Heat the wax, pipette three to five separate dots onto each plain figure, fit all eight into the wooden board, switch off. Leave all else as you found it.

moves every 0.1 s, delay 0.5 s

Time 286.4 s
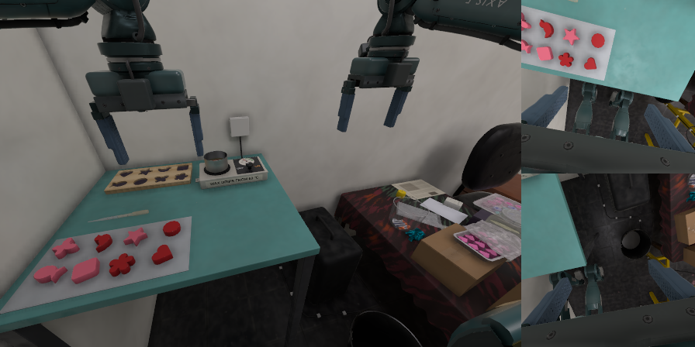C531 R560530353500600501596500526110e602498295 L462534324500600500597500526110e414493268 E485531

hold
R500498500 L500498500
R500494500e500494500 L500494500e500494500
R500487500e500487500 L500487500e500486500
R500481500e500481500 L500481500e500481500
R500477500e499479500 L500477500e501479500
R500476500e499479500 L501476500e501479500
R500477500e499479500 L501477500e501479500
R500478500e499479500 L500478500e500479500
R500480500e500480500 L499480500e500480500
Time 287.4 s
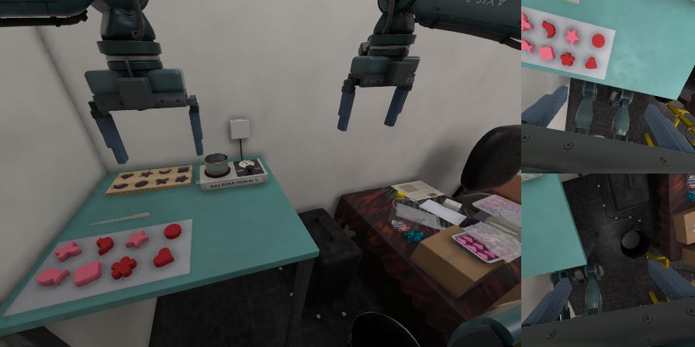C531 R561530353500600501596500526110e602497295 L462534324500600500597500526110e414493268 E485531

R500482500e500480500 L500481500e499480500
R500482500e501480500 L500481500e499480500
R500478500e500479500 L500479500e500479500
R500478500e500479500 L500479500e500479500
R500480500e500479500 L500480500e500479500
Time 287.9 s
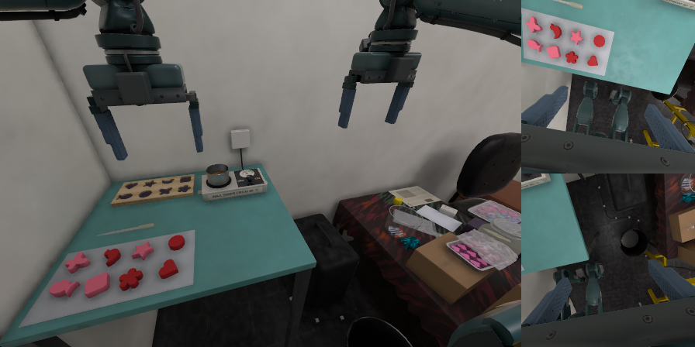C531 R561528353500600501596500526110e602497295 L462532324500600500597500526110e414492268 E485531

R500481500e500480500 L500481500e500480500
R500481500e500480500 L500481500e500480500
R500480500e500480500 L500480500e500480500
R500481500e501480500 L500481500e499480500
R500485500e502481500 L500485500e498481500
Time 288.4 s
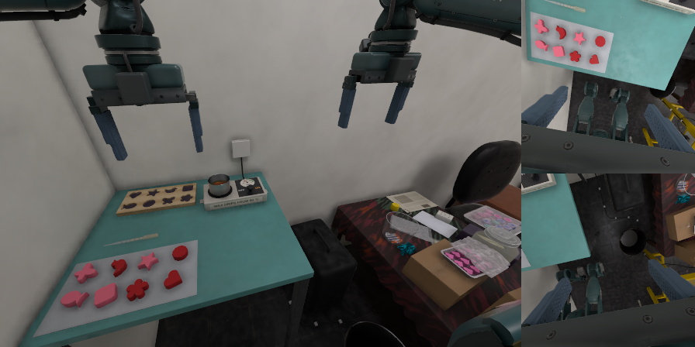C531 R561529353500600501596500526110e602497295 L462533324500600500597500526110e414492268 E485531

R500491500e502487500 L500490500e498486500
hold
R500499500
hold
hold
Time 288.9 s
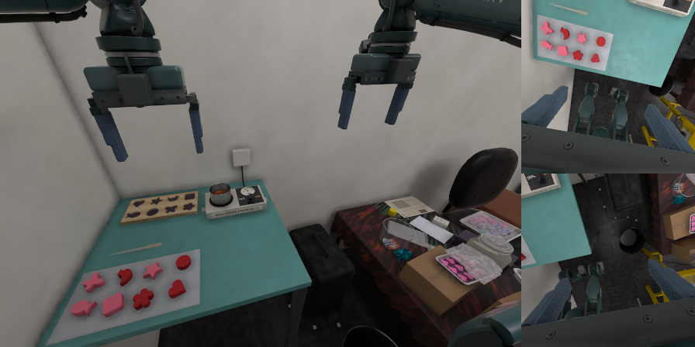C531 R560530353500600501596500526110e602497295 L462534324500600500597500526110e414493268 E485531

hold
R500504500500500503460 L515508508502501495500
R499509501499500506460 L530516517504503489500
R500513501499499507460 L538520522504503485500
R500514501499499508460 L540520523505503483500
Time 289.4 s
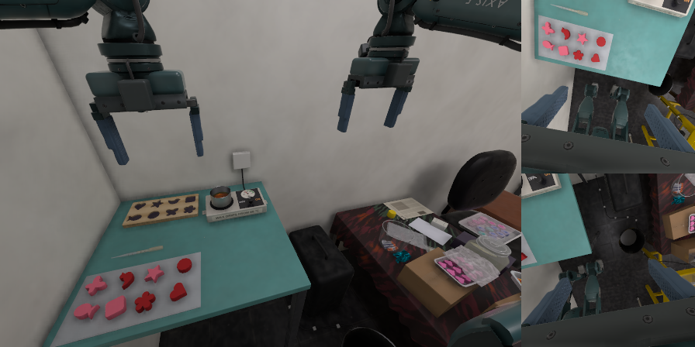C531 R561530353500600501596500526110e603498295 L462534324500600500597500526110e414493268 E485531

R499514500499500509460e514519502 L543521523505502480500e501522515
R499515500499500510466 L546520524505501477500e500525516
R500516500499500511500 L546518524505499474500e497530516
R500517499499501511500 L546517524505498471500e495536516
R500517497498502511500 L543515523505497470500e494540514
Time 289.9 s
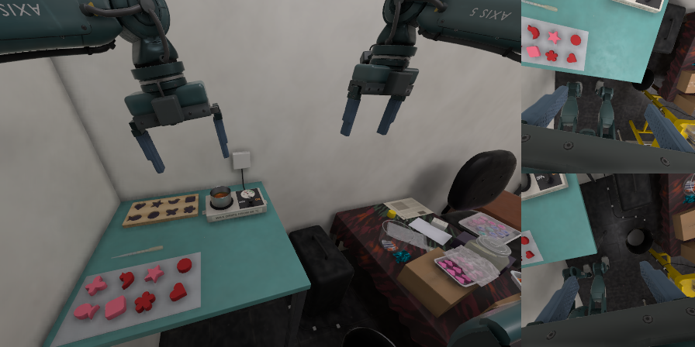C531 R560535353490600499596510527079e607502294 L477542333520598506595479521110e415500275 E485531

R500518497498502512500 L541513522504495469500
R501519497499502512500 L539511520503494467500
R502519496499502512500e517527491 L536510518502492466500
R503518494499503512500 L529509515501489466500
R504519493498504513500 L523508512500488465500
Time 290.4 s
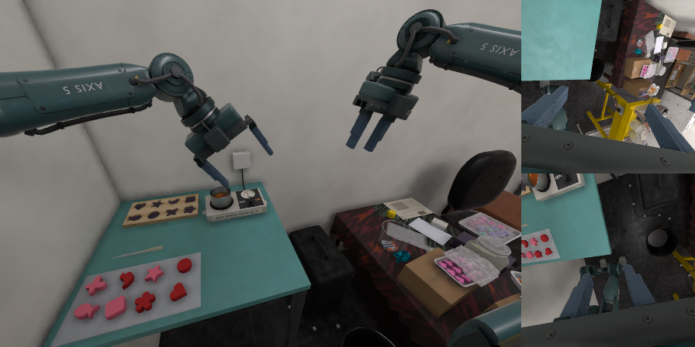C531 R560544353470595497592529526045e615512293 L501552346563576515574435519110e415517284 E485531

R505518492499505512500 L513507508498486466500
R506518492499506511500 L505508505496484467500
R506518491498506511500 L495509501494483469500
R506519490498506510500 L486511497493483470500
R507518488499506509500 L475511493492482471500
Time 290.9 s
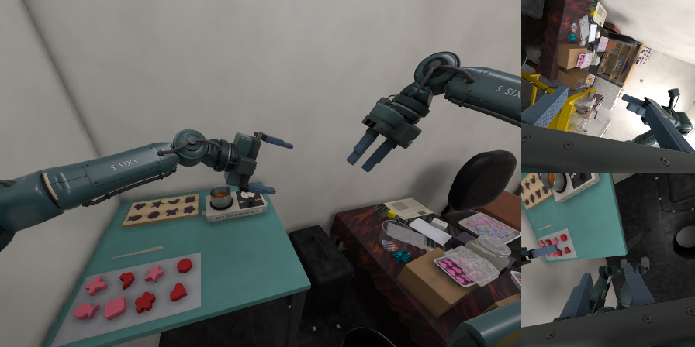C531 R561555350449586497584551520045e623526288 L519557355592525530518405524110e413548287 E485531

R508517488499507508500 L465513489491482473500
R509517487498508507500 L455515484491482476500
R509517487497508506500 L447518480492482478500
R508516487497507504500 L439520475492481480500
R508515487497507503500 L434523470492481482500
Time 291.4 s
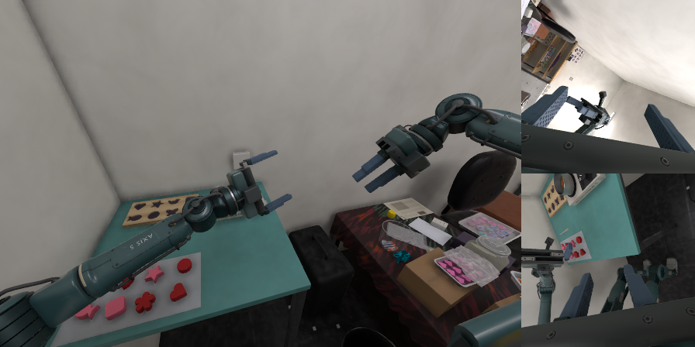C531 R565565345433574502574567509045e631538276 L514563354579479558455416530110e417588272 E485531

R509514486497507501500e502520479 L431525464493481486500
R510513486497507499500e501518480 L433527459494482490500
R510512486497507497500 L436528454493483492500
R511511486496507495500 L439529449492483494500
R511510486495506494500 L443529447491484497500
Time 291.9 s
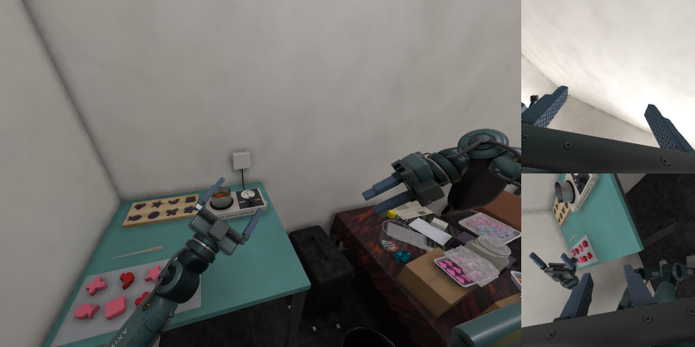C531 R569574338426567509567574496045e634548263 L484573342541466584418445518110e427615233 E485531

R511510487495505492500 L448531447491485500500e532475434
R510509487495505491500 L454530450490487502500e529472445
R510508488495505490500 L457532451489488504500e529469453
R510507489495504489500 L462538454487490505500e525469462
R510506489495503488500 L465548455485491505500
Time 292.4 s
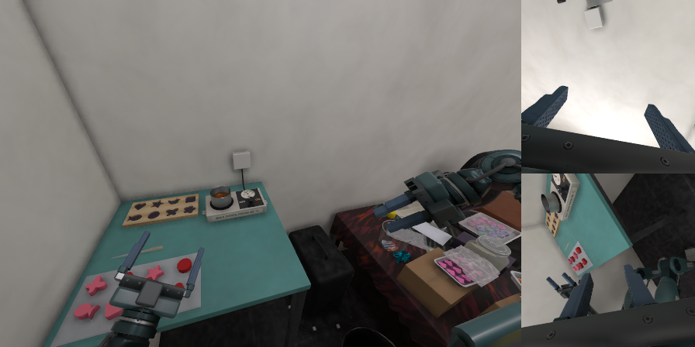C531 R575580331432572513570569482045e635555253 L449589317508476597410457497110e443613189 E485531

R509505490495503487500 L468562452481492505500
R509504491495503487500 L472573451479493505500e521481485
R508504491495502487500 L480582450478494503500e519487492
R507504492496502487500 L490584451478496500500e517494499
R507503493496502487500 L501585451478498497500e512498501
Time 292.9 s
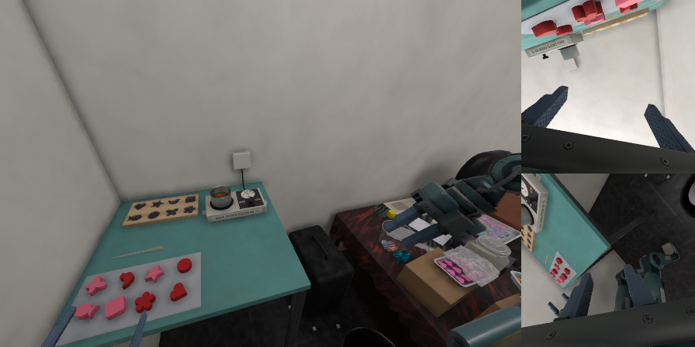C531 R581585324449585511580552470045e635555250 L427609290488500599415449489110e456597164 E485531

R507502493496501487500 L511583451479499495500e505500501
R506501494496501487500 L518580449479500494500
R505501495497501488500 L521575446480501494500
R505501496498501490500 L520567441480501494500
R505501496498501491500 L520560435480501495500
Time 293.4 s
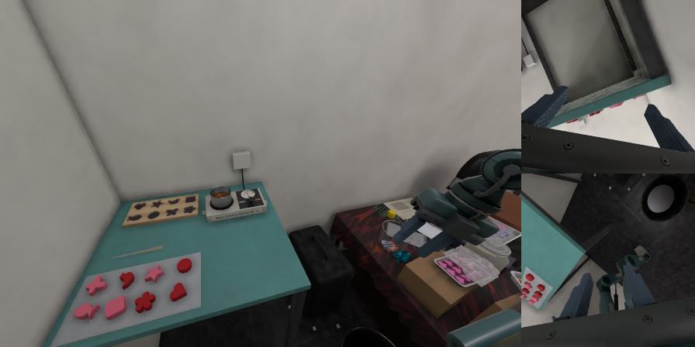C531 R586587319474596506589526462045e635552252 L419657260479542589416446506110e466591161 E485531

R504500496498501491500 L517550431480500496500
R503499497499500492500 L513539436483499496500
R502500499499500496500 L507522459489499497500
L502507486496500499500
hold
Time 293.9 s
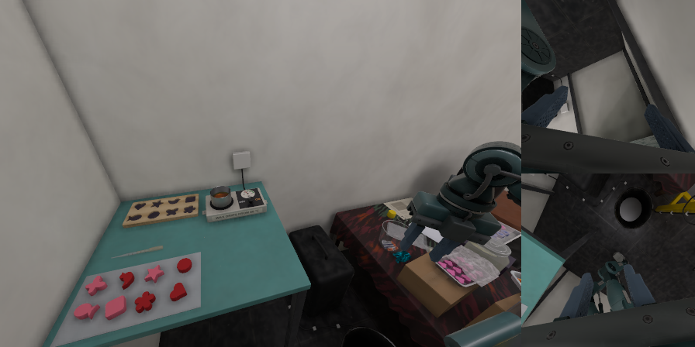C531 R588587317493600502591507460045e635549257 L429691232486570570412459523110e466591162 E485531

hold
hold
hold
B501500504
B505502515
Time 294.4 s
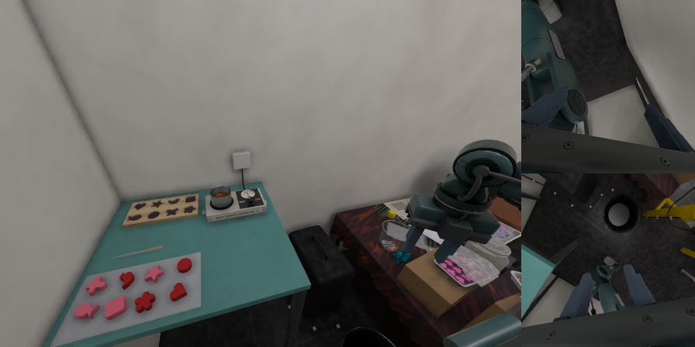C531 R589587316500600500591500459045e635548259 L432702214488581557410466529110e465590160 E485531

B509504531
B514505547
B517506559
B520508566
B520508568
B519508567
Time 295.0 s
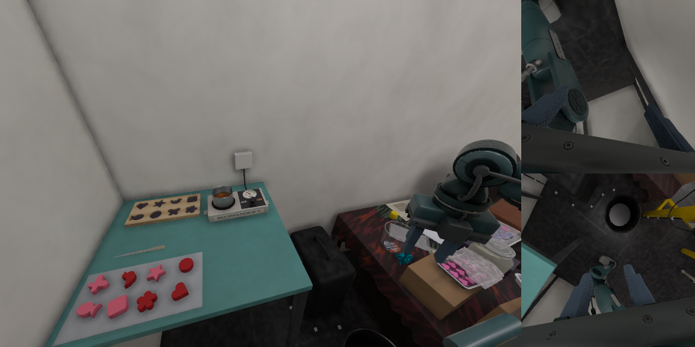C531 R589587317499600500591501459045e634548261 L432702215488581557410466528110e465590161 E485531

B518507562
B515506552
B511504538
B506502522
B503501510
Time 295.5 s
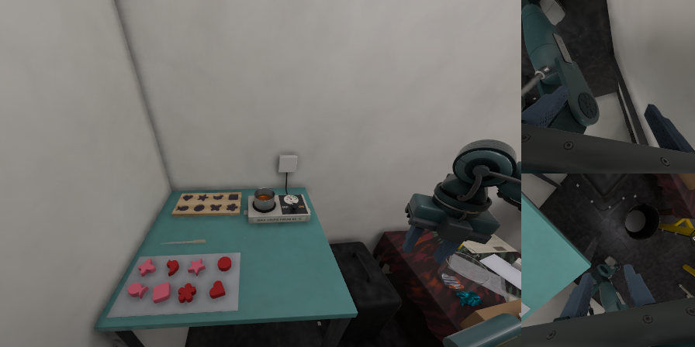C531 R589587317500600500591500459045e633547263 L432702214488581557410466529110e466590160 E485531

B504499513
B508497527
B513495544
B518494557
B520493565
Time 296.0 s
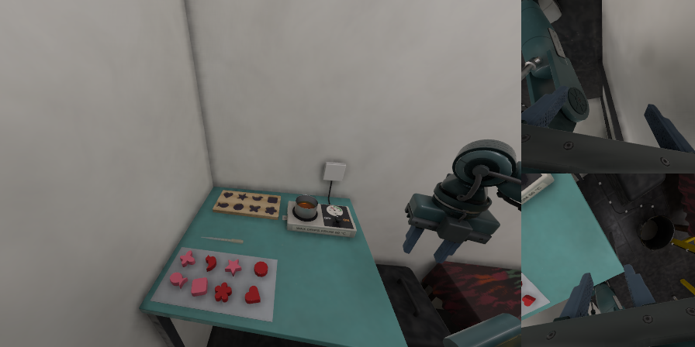C531 R589587316500600500591500459045e635547259 L432702214488581557410466529110e465590160 E485531

B521493569
B520493567
B519493561
B516494551
B511496537
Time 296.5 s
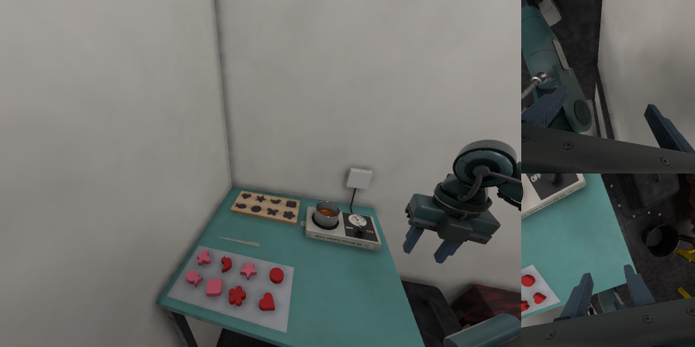C531 R589587317499600500591501459045e634548263 L432702214488581557410466528110e467590161 E485531

R500499499 B506498521
hold
hold
hold
hold
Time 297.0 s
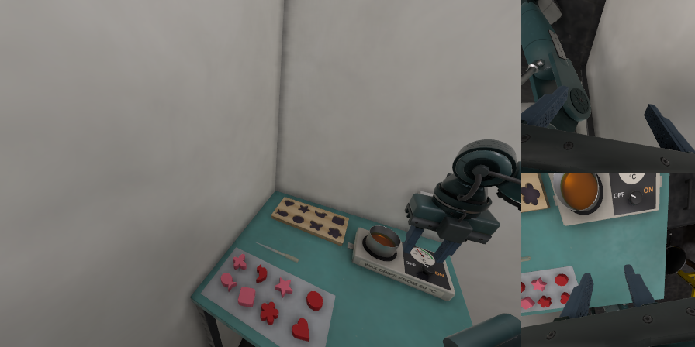C531 R589587316500600500591500459045e635547260 L432702214488581557410466529110e466590160 E485531

hold
E494506
E477522
E457540
E450546
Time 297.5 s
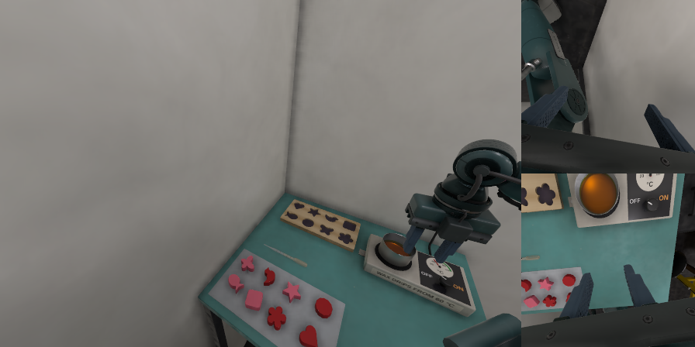C531 R589587316500600500591500459045e635548259 L432702214488581557410466528110e465590160 E485531

E463535
hold
hold
hold
hold
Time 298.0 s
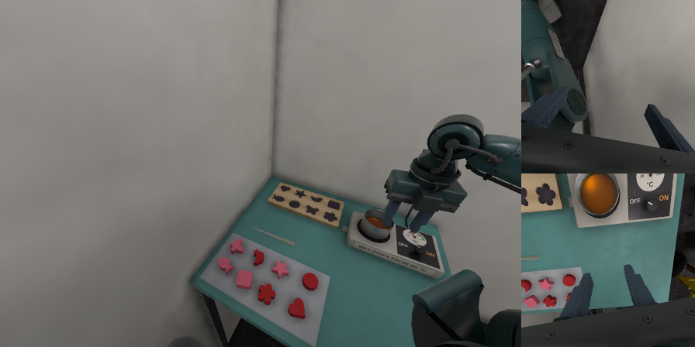C538 R576584329499600500596501472045e630545278 L435699206480581555407466516110e475588157 E477539

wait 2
R509505503500501500500
R521510507500502500500
R534517511500504500500
R542523514500505499500
R546527515500505499500e504508481
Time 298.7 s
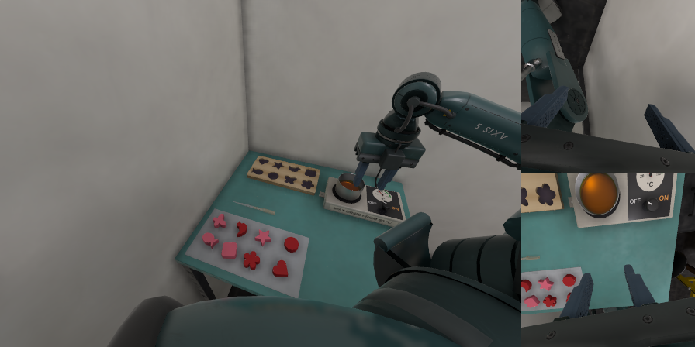C542 R569583334499600500598501479045e626543287 L437698202476581554406466509110e480586156 E473543

R546530515500505500500e502507486
R542533513500505500500e502505488
R534535510500504499500
R520531506
R508524503
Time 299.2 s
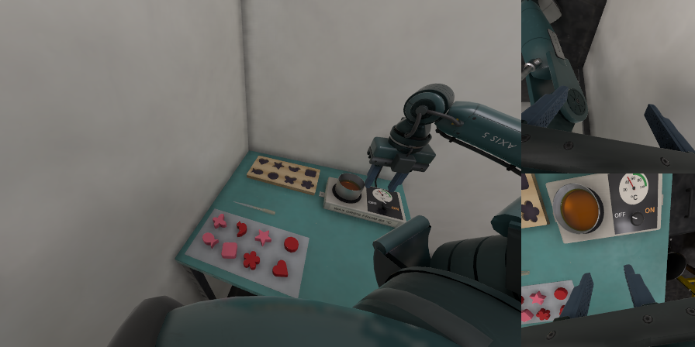C542 R585591340500600500596500473045e628546278 L437698202476581554406466509110e480586156 E473543

R502513501
R500504500501500500500
hold
hold
R500509501
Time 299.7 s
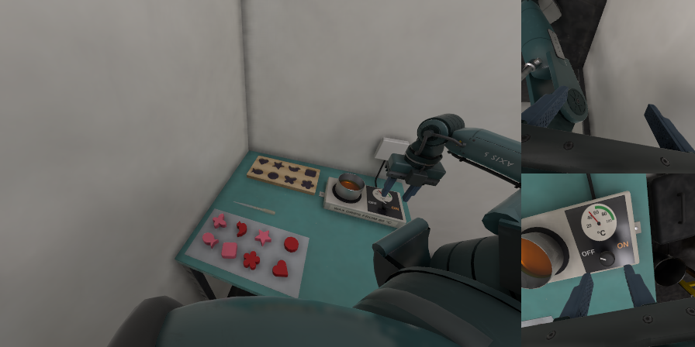C542 R602608345500600499594500467045e629547276 L437698202476581554406466509110e480586156 E473543

R500517501
R501519500e499502503
R500516500
R500509500
hold
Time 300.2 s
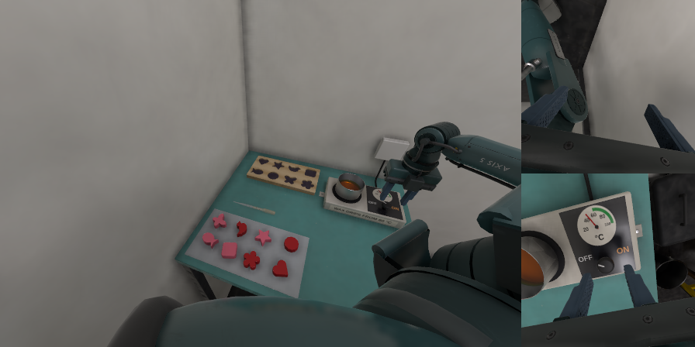C542 R602611346500600500594500467045e629547276 L437698202476581554406466509110e480586156 E473543

R500500500
R500500500500500500496
hold
hold
R500500500500500500496
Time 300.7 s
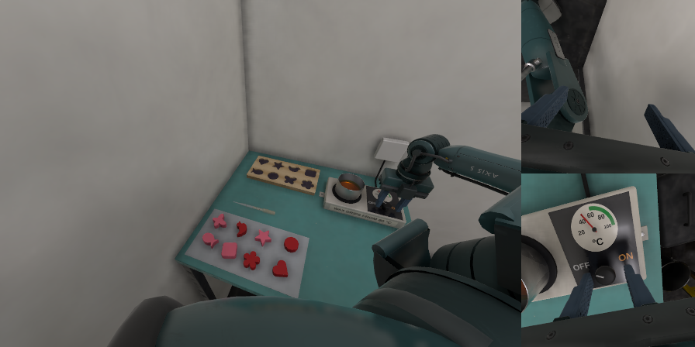C542 R602619346500600500594500467045e628547277 L437698202476581554406466509110e480586156 E473543

hold
R500500500500500500496
hold
R501500500500500500496
hold
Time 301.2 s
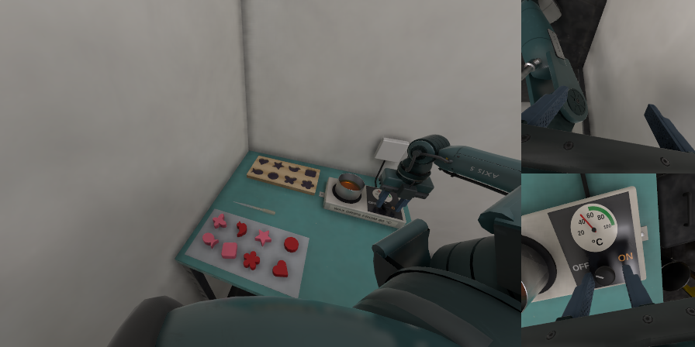C542 R602619346500600500594500467037e628547277 L437698202476581554406466509110e480586156 E473543

R502500500500501500496
hold
R503500499500500499496
hold
hold
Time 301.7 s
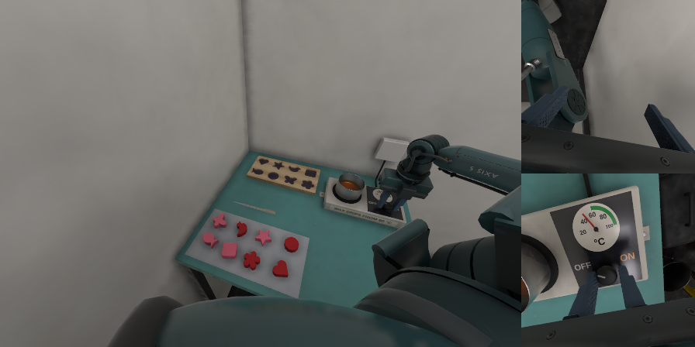C542 R601619346499600500595501467028e628547277 L437698202476581554406466509110e480586156 E473543

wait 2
R503500499499505499500
R503500499499510499500
R503500499500516499500
R503500499500522499500
R504500499500530499500e500503498
R504500499499537498500e500505498
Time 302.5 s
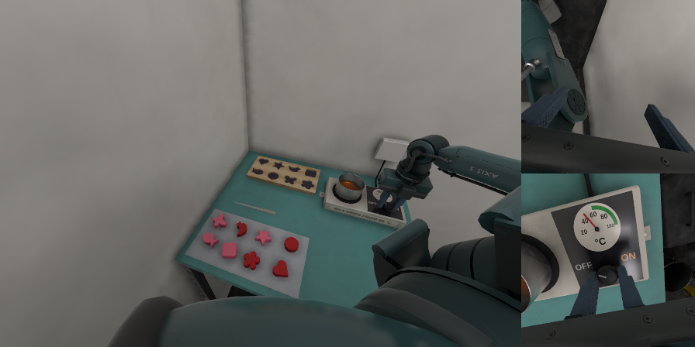C542 R601619346499600500594501465028e628547277 L437698202476581554406466509110e480586156 E473543

R504500499499543498500e500503499
R504500499500547498500e500502499
R504500498500550498500e500502498
R505500498499550498500e500502499
R505500498499551499500e500502499
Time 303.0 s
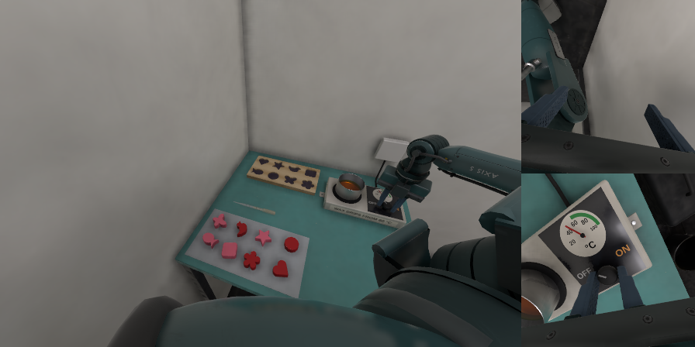C542 R601618346499600500568501427028e628548277 L437698202476581554406466509110e480586156 E473543

R504500497499550498500e500502499
R504500497499545498500e500502498
R504500497499539498500e500501499
R504500496499532499500e500502498
R503500496499526499500e500501499
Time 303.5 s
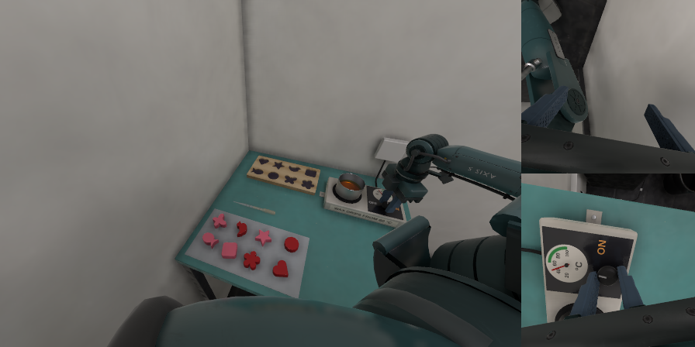C542 R601618346499600501485500401028e628549277 L437698202476581554406466509110e480586156 E473543

R503500497499519499500e500501499
R503500497499512499500
R503500497499507499500
hold
hold
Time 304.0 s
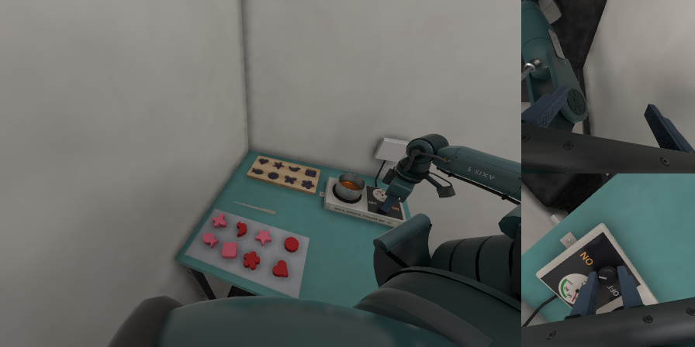C542 R601618346500600501427500432028e628550277 L437698202476581554406466509110e480586156 E473543

R500500500500500500500
R500500500500500500505
hold
hold
R501500499500500500512
hold
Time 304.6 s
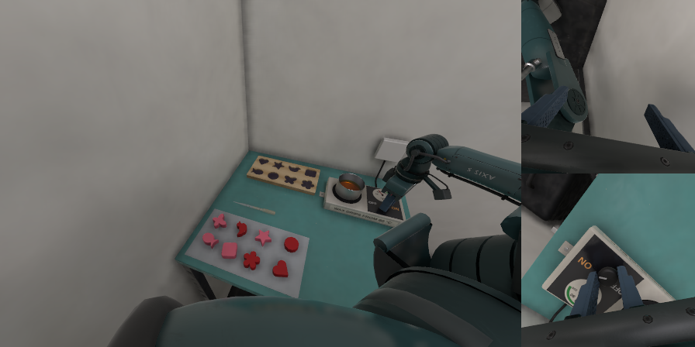C542 R601618347500600501420500440028e628550277 L437698202476581554406466509110e480586156 E473543

hold
hold
R499499500
R500490499499500499500
R502478498
R500467499
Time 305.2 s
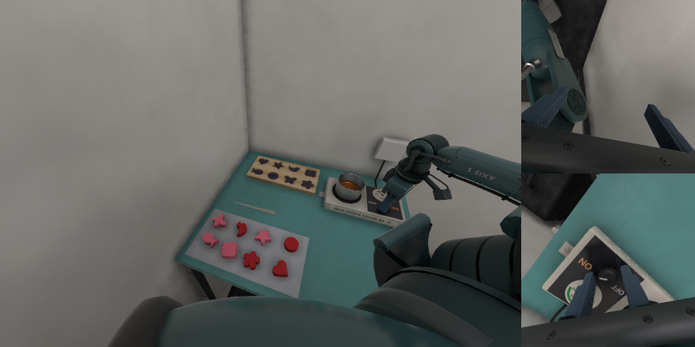C542 R602618346500600501420500440040e628550277 L437698202476581554406466509110e480586156 E473543

R496461501499499500484e499501503
R481464507498495497500
R464474514498491494500
R451485516498488493500
R445492514498487493500
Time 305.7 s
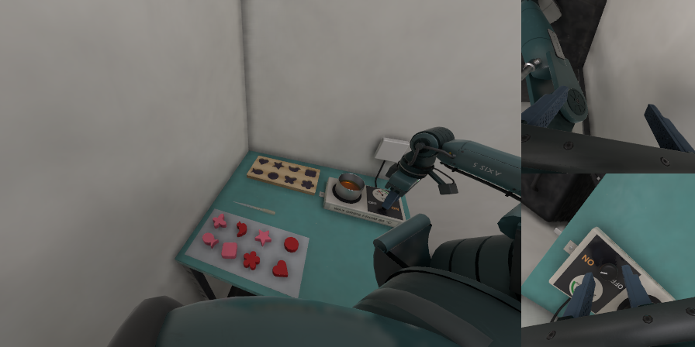C542 R602610346501600500420501440040e628549276 L437698202476581554406466509110e480586156 E473543

R442498511499487494500
R440502508499487496500
R441507504499488498500
R441511502500488500500e465481541
R441514500500489502500e464485537
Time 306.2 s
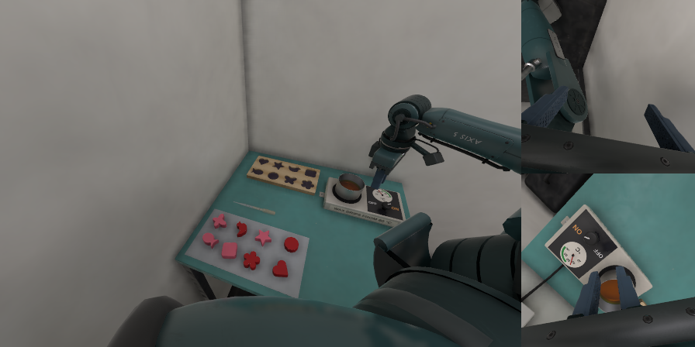C542 R582597352511599498431506428024e623541294 L437698202476581554406466509110e480586156 E473543

R441515498500490503500e462491534
R441518495499491505500e462496530
R442519493499492506500e462499526
R443519491499492507500e464502522
R445520490499492508500e464506519
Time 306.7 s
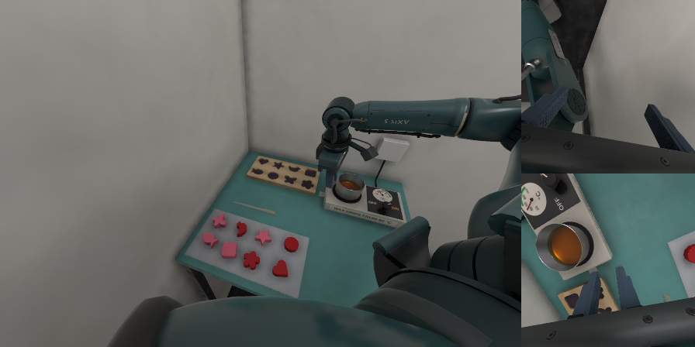C542 R549601354515599500450508414024e605530318 L437698202476581554406466509110e480586156 E473543

R460523492499495507500
R477528495499498505500
R490528499500499503500
R497526500
R501516500
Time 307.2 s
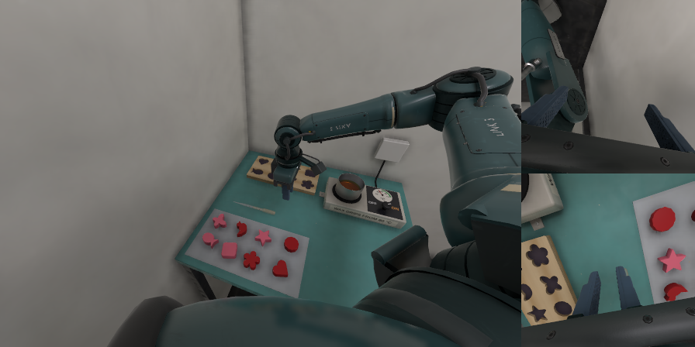C542 R518612349505600499464501407024e583530332 L437698202476581554406466509110e480586156 E473543

R501506500
hold
hold
R500500501
R498502502
